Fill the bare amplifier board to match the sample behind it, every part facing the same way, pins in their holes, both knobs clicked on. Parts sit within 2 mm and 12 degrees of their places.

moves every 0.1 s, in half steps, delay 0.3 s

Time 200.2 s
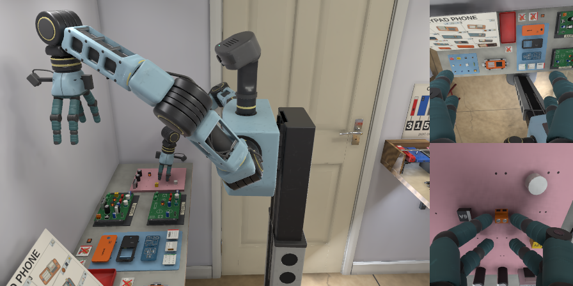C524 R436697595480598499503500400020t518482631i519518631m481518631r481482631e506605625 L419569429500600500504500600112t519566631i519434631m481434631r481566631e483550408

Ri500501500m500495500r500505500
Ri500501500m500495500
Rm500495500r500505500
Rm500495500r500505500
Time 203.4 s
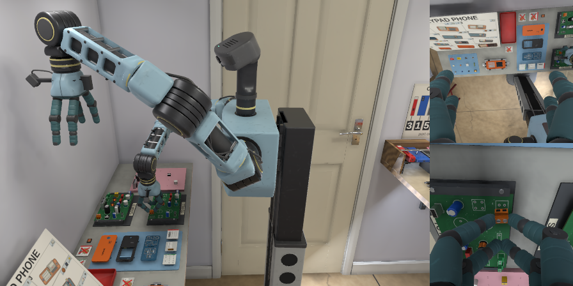C524 R434692525500598520400501495011t518487631i519514631m481506630r481494630e457613582 L419569428500600500505500600112t519566631i519434631m481434631r481566631e483550408

hold
hold
R501500503
hold
R500500504
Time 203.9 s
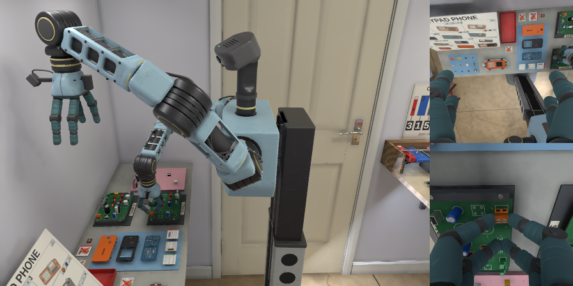C524 R434692524499598520400500497011t518487631i519514631m481506630r481494630e457613582 L419569428500600500504500600112t519566631i519434631m481434631r481566631e483550408

R500500504
hold
hold
hold
R504500502499500502500
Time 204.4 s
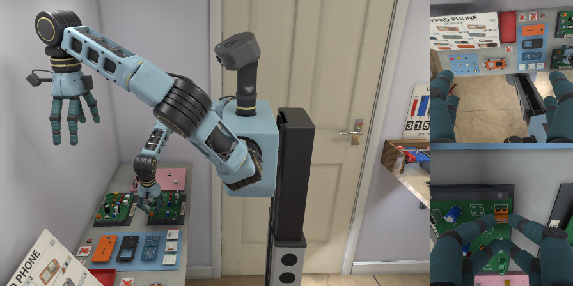C524 R434693525499598520400500497011t518487631i519514631m481506630r481494630e457613583 L419569428500600500504500600112t519566631i519434631m481434631r481566631e483550408

R504502502498502504500
R506504502500502506500
hold
R504504502500502504500
R502504501499502502500
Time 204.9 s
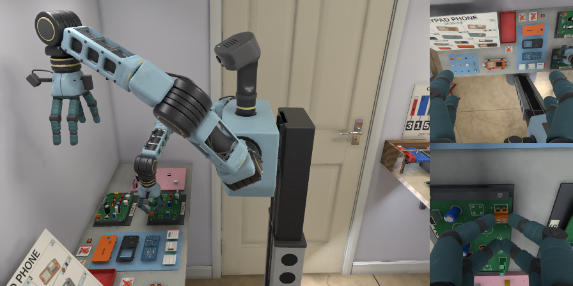C524 R434693525498598520400499497011t518487631i519514631m481506630r481494630e457614583 L419569428500600500504500600112t519566631i519434631m481434631r481566631e483550408

R501506503
hold
R501506503
R504506502
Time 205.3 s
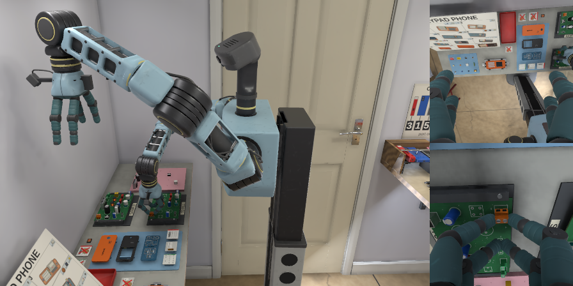C524 R434694525497598520400497498011t518487631i519514631m481506630r481494630e458614583 L419569428500600500504500600112t519566631i519434631m481434631r481566631e483550408

R504506502
R502500501
R502498501
hold
